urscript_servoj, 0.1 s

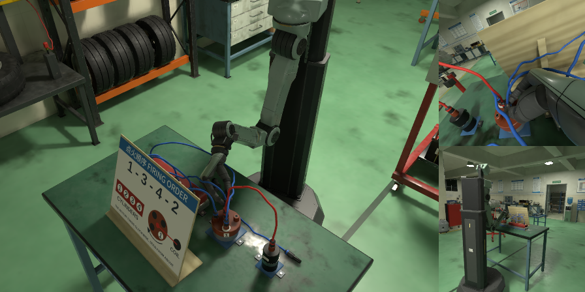R joints 15 10 119 28 -74 44, 667 -3 932, 42 70 -59, 84 -54 -5, 2, tips 20 41 149, 22 72 151, 8 54 75, -14 52 67. Torso joints 553. Base. Camera 1470 389 1920, -68 -35 -64, -45 90 -1
servoj([0.2705, 0.1677, 2.0768, 0.4834, -1.2936, 0.7677])
rq_move(250)
set_thumb([0.020, 0.041, 0.149])
set_index([0.022, 0.072, 0.151])
set_middle([0.008, 0.054, 0.075])
set_ring([-0.014, 0.052, 0.067])
set_torso([0.553])
set_base([0.000, 0.000, 0.0000])

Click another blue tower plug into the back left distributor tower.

servoj([0.2556, 0.1550, 2.0870, 0.4450, -1.2732, 0.7351])
rq_move(255)
set_thumb([0.021, 0.057, 0.145])
set_index([0.024, 0.055, 0.146])
